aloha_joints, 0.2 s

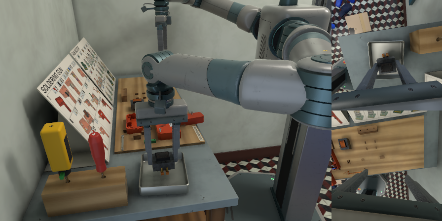R joints 112 42 -96 108 -72 93 -114, 556 -204 220, 0 0 -100, 0 -100 0, 128. L joints 97 81 -99 118 -91 87 -36, 465 481 61, 1 0 -100, 96 29 1, 60. Torso joints 632. Base. Camera 367 1041 475, 13 -89 -43, -99 -13 -3
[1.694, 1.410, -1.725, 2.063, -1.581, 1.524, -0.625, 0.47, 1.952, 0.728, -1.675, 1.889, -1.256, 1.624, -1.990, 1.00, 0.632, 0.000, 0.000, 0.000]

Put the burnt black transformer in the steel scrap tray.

[1.661, 1.408, -1.736, 2.062, -1.606, 1.486, -0.623, 0.39, 1.952, 0.729, -1.675, 1.890, -1.255, 1.624, -1.990, 1.00, 0.633, 0.000, 0.000, 0.000]
